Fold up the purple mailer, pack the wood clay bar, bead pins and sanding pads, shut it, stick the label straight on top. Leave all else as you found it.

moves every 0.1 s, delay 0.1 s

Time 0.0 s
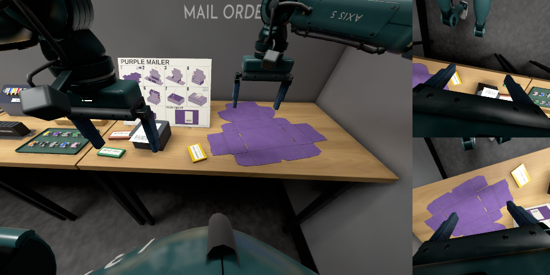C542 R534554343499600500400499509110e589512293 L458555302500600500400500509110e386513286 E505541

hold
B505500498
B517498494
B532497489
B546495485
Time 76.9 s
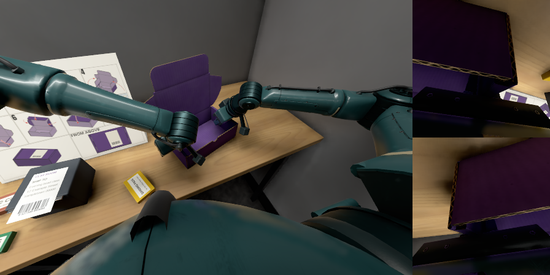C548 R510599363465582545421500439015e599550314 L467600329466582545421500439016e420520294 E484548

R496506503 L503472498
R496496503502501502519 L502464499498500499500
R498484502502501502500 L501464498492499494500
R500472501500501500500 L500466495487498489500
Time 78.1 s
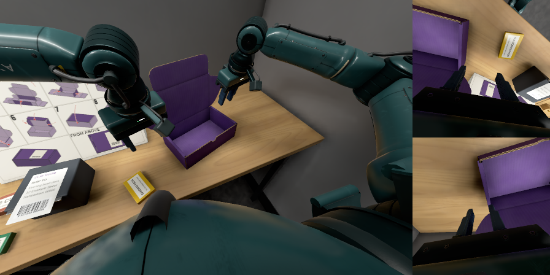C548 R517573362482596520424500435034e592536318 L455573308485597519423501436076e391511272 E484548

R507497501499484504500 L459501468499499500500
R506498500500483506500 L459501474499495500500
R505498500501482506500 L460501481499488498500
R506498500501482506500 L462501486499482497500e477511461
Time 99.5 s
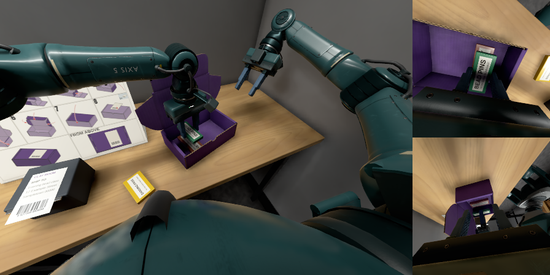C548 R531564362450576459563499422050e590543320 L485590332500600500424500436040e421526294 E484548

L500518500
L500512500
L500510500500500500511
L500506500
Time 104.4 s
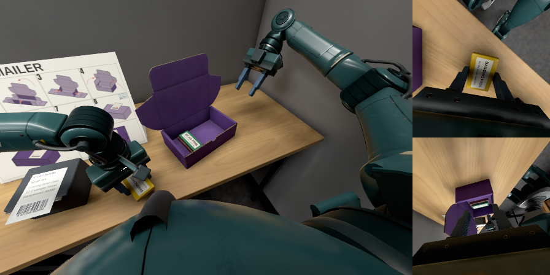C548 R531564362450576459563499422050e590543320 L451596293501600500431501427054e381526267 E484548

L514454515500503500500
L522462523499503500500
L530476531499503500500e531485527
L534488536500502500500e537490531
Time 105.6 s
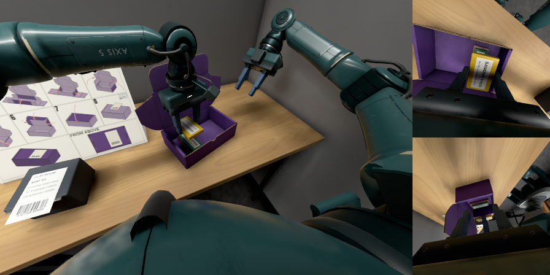C548 R531564362450576459563499422050e590543320 L489577333500600499424500435054e428521295 E484548

L530502533
L523502525
L512502514
hold
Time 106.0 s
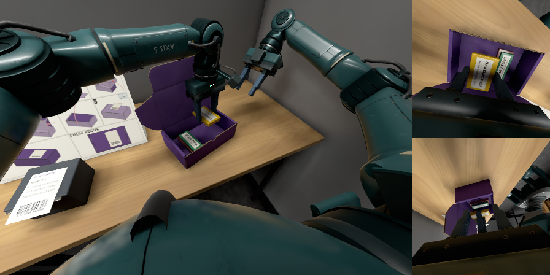C548 R530564362450576459563499422050e590543320 L501577345500600499423500436054e444524297 E484548

hold
L499500501
hold
hold
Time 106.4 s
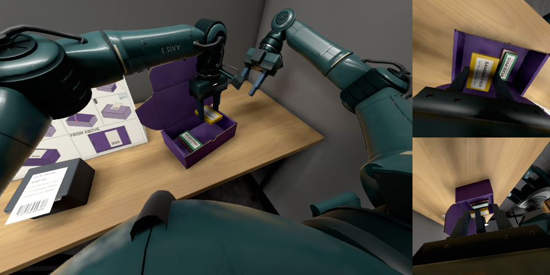C548 R531564362450576459563499422050e590543320 L501577345500600500424500436054e444524297 E484548

L500513501
L501527502
L501539502
L500542501
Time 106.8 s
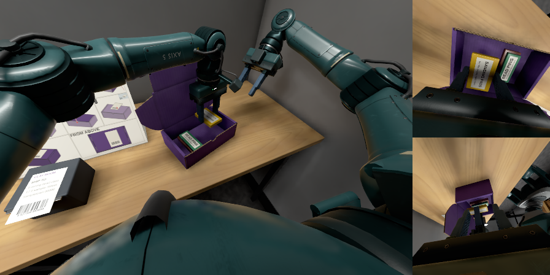C548 R531564362450576459563499422050e590543320 L501585346500600500424500435054e444529298 E484548

L500535499
L500524500
L500515500
L500512500500501500511
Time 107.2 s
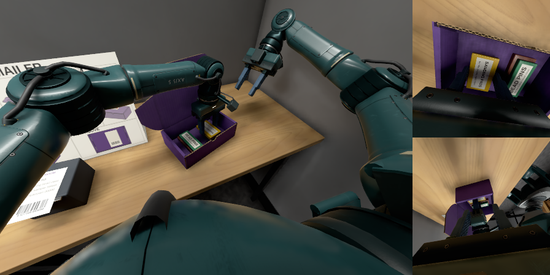C548 R531564362450576459563499422050e590543320 L501598346500600500424500435054e444535298 E484548

L500507500
hold
hold
L500497500
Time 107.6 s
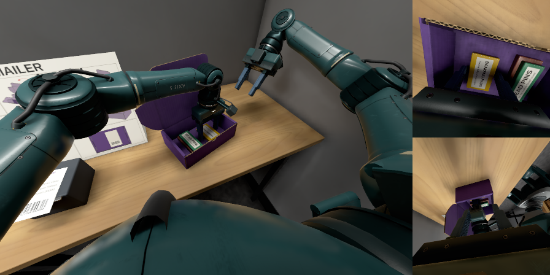C548 R531564362450576459563499422050e590543320 L501600346500600500423500436065e444536298 E484548

L500486500
L500472500
L500459500
L500452500500499500500
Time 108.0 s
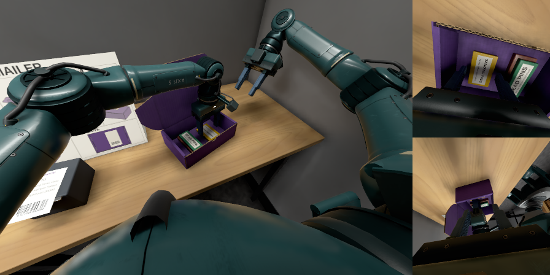C548 R531564362450576459563499422050e590543320 L501592346500600500423500436065e444531298 E484548

L498455498500497499500e497474495
L496463495500495497500
L492474491499490495500
L490482489499486492485
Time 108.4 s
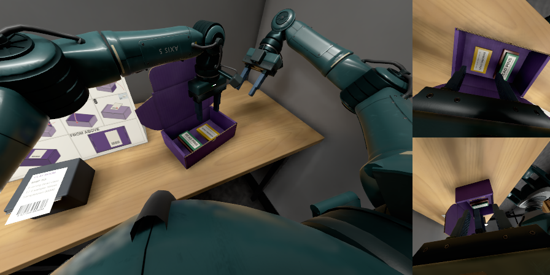C548 R530564362450576459563499422050e590543320 L500575345503600500427502432065e439522296 E484548

L488490487499483491500
L487493485499483491500
L487496484499483492500
L487497484499483492500
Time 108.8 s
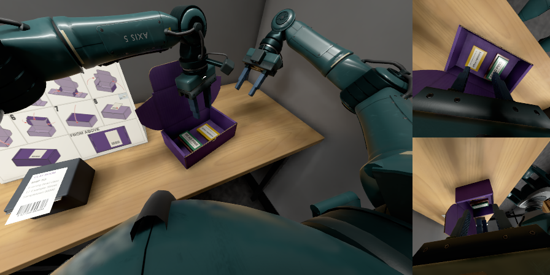C548 R531565362450576459563499422050e590543320 L495571339515599501446510417050e424520294 E484548

L486497483499484491500
L486497483499484491500
L486497483499483491500
L487497483499483491500
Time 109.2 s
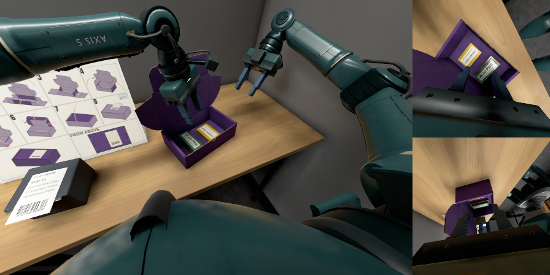C548 R531564362450576459563499422050e590543320 L489570332527596506469514406050e409520288 E484548

L486497483498484491500
L486498483498484492500e471498481
L486498484499483492500
L486497484499483491500
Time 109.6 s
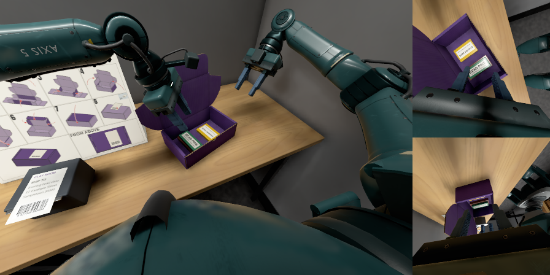C548 R531565362450576459563499422050e590543320 L483568325537592512495515401050e396520280 E484548

L486497484499484491500
L485497484499484491500
L485497485499483492500
L485497485499483492500
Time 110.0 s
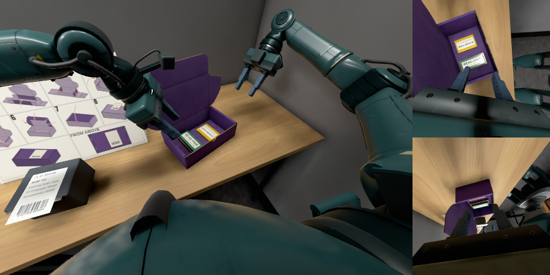C548 R531565362450576459563499422050e590543320 L477567318545587521521513403050e385521270 E484548

L485497485499484492500
L484497485499484491500
L483496486499483491500
L483497486499483492500e483502470
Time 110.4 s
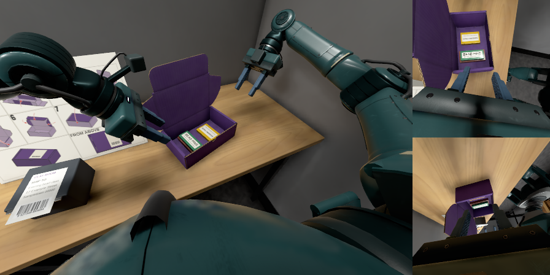C548 R531565362450576459563499422050e590543320 L470566312549581531545507411050e376523258 E484548

L484497487499484492500e485502470
L486497488499486493500
L491498493499492495500
L497499498500497498500
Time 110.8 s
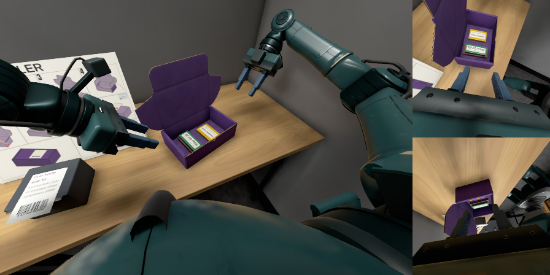C548 R531565362450576459563499422050e590543320 L464565306549577541564500423050e371524248 E484548

hold
L501501500
hold
hold
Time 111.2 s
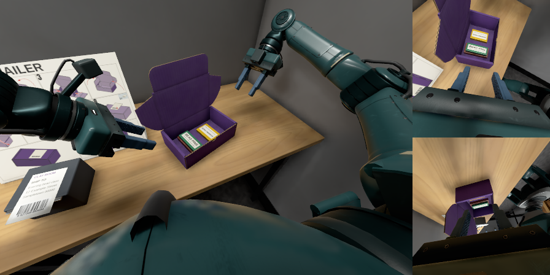C548 R531565362450576459563499422050e590543320 L464565306550576542564500423050e371524247 E484548

R501500500
R502500500 L500500501 B500500502
R503500500 L501500501500501500500 B500499503
R503500499500501500500 L502500502 B499499505
R505500499 L503499502500501500500 B499499506
R506500499500502500500 L503499502500502500500 B499499507
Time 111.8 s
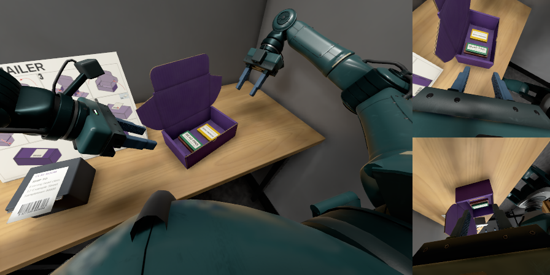C548 R532565362450576459563499422050e591543319 L465565307550576541564500423050e371524248 E484548

R506500499 L503500502 B499499508
R507500498500502500500 L504501503500502500500 B499499509
R508500498500502500500 L504500503500502500500 B499499510
R509500498500502500500 L504500504500502500500 B499498511
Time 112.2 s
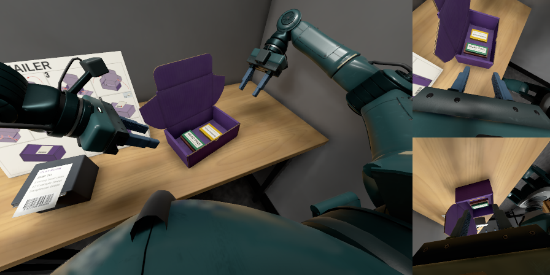C548 R535564361449576461560499420050e594543318 L466565308551576540561500421050e372524250 E484548

R510500498500503500500 L505500504500503500500 B499498513
R512500497500503500500 L506500504500503500500 B499498514
R512500497500503500500 L507500504500503500500 B498498515
R512500497500503500500 L507500505500503500500 B498497516
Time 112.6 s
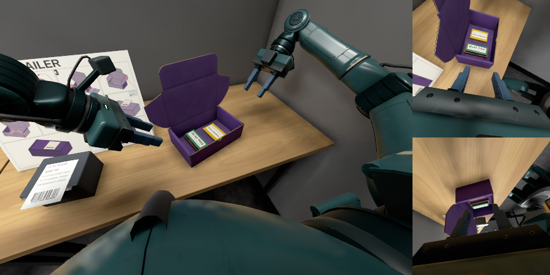C548 R539565360447577463557499418050e598544315 L468565309553576538558500419050e373524253 E484548

R513500496500503500500 L508500505500503500500 B498497517
R514500495500504500500 L507500505500503500500 B498497518
R514500495500504500500 L508500505500504500500 B498498518
R515499495500504500500 L508500505500504500500 B498497519
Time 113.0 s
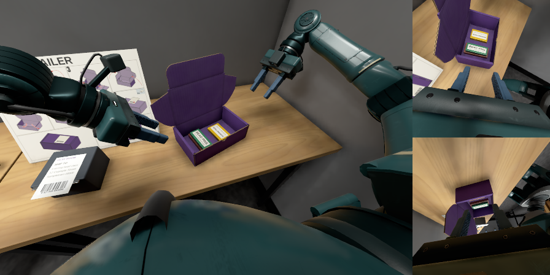C548 R545565358446577466553499415050e603544311 L471565311554576535554500416050e375524257 E484548

R516500495500504500500 L509500506500504500500 B498497520
R516500494500504500500 L510500505500504500500 B498497522
R517500494500504500500 L510500505500505500500 B498497522
R517500493500504500500 L510500505500505500500 B497496523
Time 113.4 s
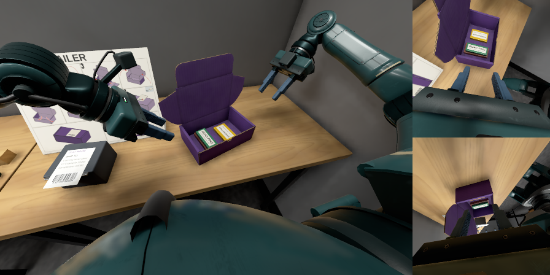C548 R551565356444577469548500412050e608544306 L475565314556576531549500413050e378524261 E484548

R518500493500505500500 L511500506500505500500e507497510 B497496523
R518500492500505500500 L511500505500505500500 B497497523
R517500492500505500500 L511500505500504500500 B498497524
R517500491500505500500 L511500505500504500500 B498496525
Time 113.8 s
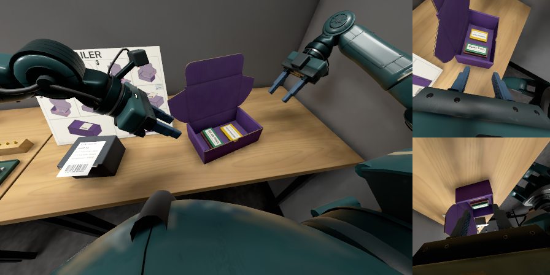C548 R559565353441577473541500409050e614544299 L480565316559576527542499409050e381524266 E484548

R518500491500505500500 L512500505500505500500 B497496525
R519500490500505500500 L512500505501506500500 B497496525
R518499490500505500500 L512500504501505500500 B497496525
R518499490500505500500 L512500504500505500500 B498496526
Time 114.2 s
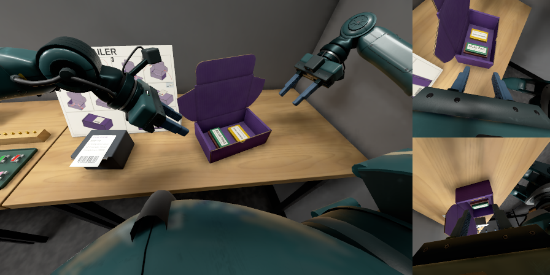C548 R566564349440577478534500406050e619543292 L485565318560576523536500407050e385524271 E484548

R518500490500505500500 L513500504500505500500 B497496526
R517500489500505500500 L512500504500505500500 B497496526
R517500488500505500500 L513500503500505500500 B497496526
R517500488500505500500 L513500504500505500500 B498496525
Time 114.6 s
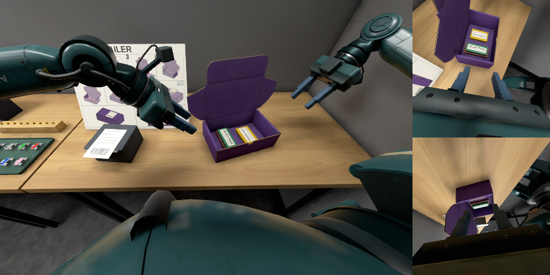C548 R574564345438576483527500404050e623541283 L490565320562576518529500404050e389525275 E484548

R517500488499505500500 L513500504500505500500 B497496525
R517500488499505500500 L512500503500505500500 B497497525
R516500487500505500500 L512500502500505500500 B497497525
R515500487500505500500 L512500502500505500500 B498496525
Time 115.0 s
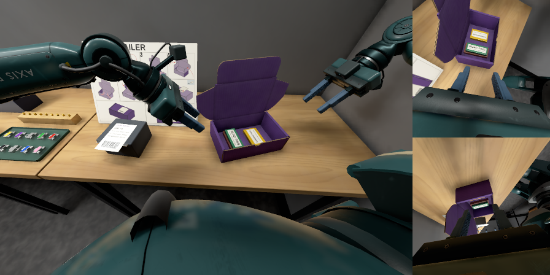C548 R581565339437576487520499402050e626539274 L495565321563577514521500402050e394527280 E484548

R515500488500505500500 L513500502500505500500 B498496525
R515500487500504500500 L513500502500505500500 B497496524
R514500487500504499500e504499481 L512500501500505500500 B497497523
R513500487500505500500 L511500501500504500500 B497497523
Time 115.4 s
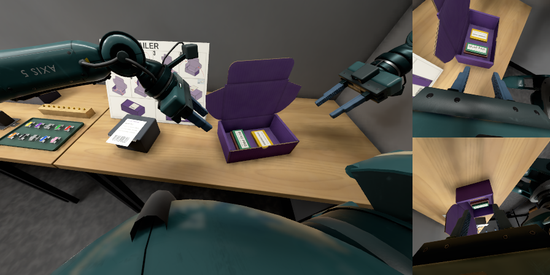C548 R587565334436576491513500401050e628537265 L501565322564577509514500401050e399528283 E484548

R513500488500505500500 L511500502500504500500 B498497522
R513500488500504500500 L510500502500504500500 B498496522
R512499488500504500500 L511500500500504499500 B498496521
R511500488500504500500 L511500500500504499500 B498497520
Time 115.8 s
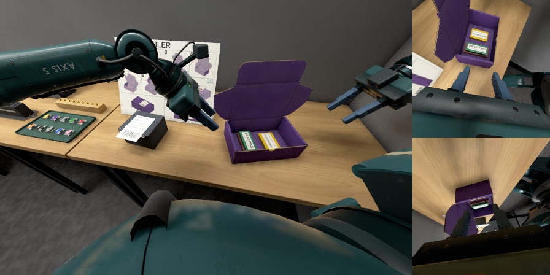C548 R592565329436577496506500400050e629536257 L505565322564577505508500400050e403529286 E484548

R510500488500504500500 L510500500500504500500 B498498519
R510500489500503500500 L509500501500504500500 B498498518
R509500490500503500500 L509500500500504500500 B498497518
R509500490500503500500 L508500500500503500500 B498497517
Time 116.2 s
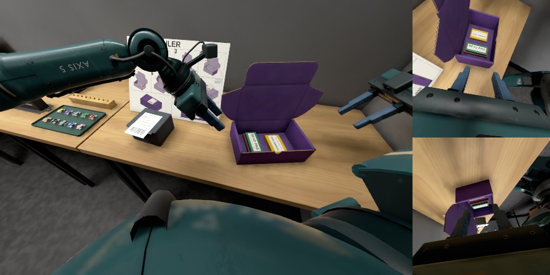C548 R597565324436577499501500400050e629535251 L509565322565576501502499400050e407530289 E484548

R508500490500503500500 L508500500500503500500 B498497515
R507499491500503500500 L507500500500503500500 B498498514
R506499492500503500500 L507500499 B499498513
R506500492 L506500500500502500500 B499498512
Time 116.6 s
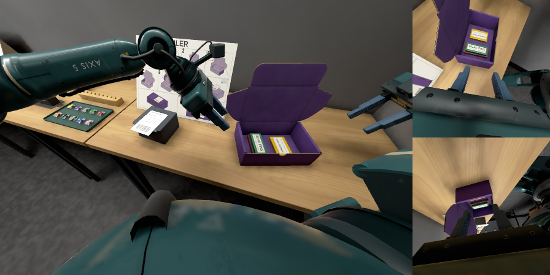C548 R600565320436576502496500400050e628535245 L513565322565576498497499400050e410530291 E484548

R505500493499502500500 L505500501501502500500 B499498511
R505500494499502500500 L505500500500502500500 B499499510
R504500494500502500500 L505500499500502500500 B499499509
R503500495 L504500499500502500500 B499499508
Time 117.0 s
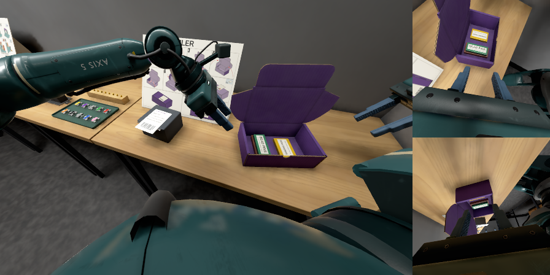C548 R602565317436577504493499400050e628534241 L515565322564576496495500400050e412531292 E484548

R503500496500501500500 L503500500 B499499506
R503500497500501500500 L502500500500501500500 B499499505
R502500498 L502500500 B500500504
R501500498
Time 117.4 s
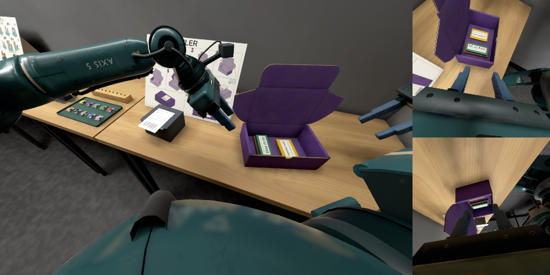C548 R603565316436576505492500400050e628534240 L516565322564576495493500400050e413531292 E484548

hold
hold
hold
hold
